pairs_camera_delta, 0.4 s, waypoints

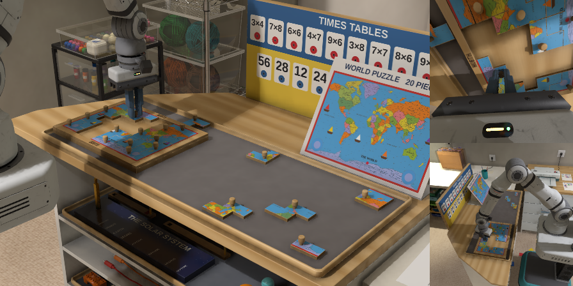R -201 -80 1588, 0 90 44, -82 25 -51, 10. Base. Camera 667, 0 -90 -44

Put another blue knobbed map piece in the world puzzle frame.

position x=+0 y=+0 z=+1 rotation rx=+0.1 ry=+0.0 rz=+0.0 grip=+12 | base forward=+0 left=+0 turn_left=+0.0
